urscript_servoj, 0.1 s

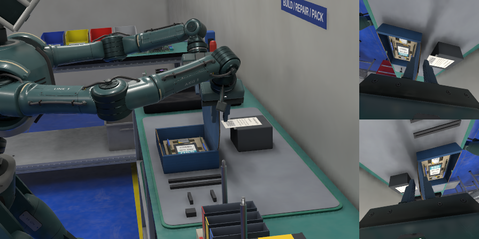R joints 90 29 -77 49 110 -90 -68, 615 -177 172, -1 51 -86, -100 0 0, 22. L joints 87 23 -70 51 103 -90 -62, 614 122 170, -1 -50 -86, 100 0 -1, 22. Torso joints 361. Base. Camera 347 -1727 684, 10 95 -31, 99 -12 -6
servoj([1.5730, 0.5067, -1.3357, 0.8579, 1.9196, -1.5641, -1.1923]) # right
rq_move(205) # right
servoj([1.5206, 0.4058, -1.2180, 0.8825, 1.7982, -1.5629, -1.0778]) # left
rq_move(205) # left
set_torso([0.361])
set_base([0.000, 0.000, 0.0000])

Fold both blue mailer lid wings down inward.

rq_move(255) # right
rq_move(255) # left
set_base([0.000, 0.000, 0.0003])
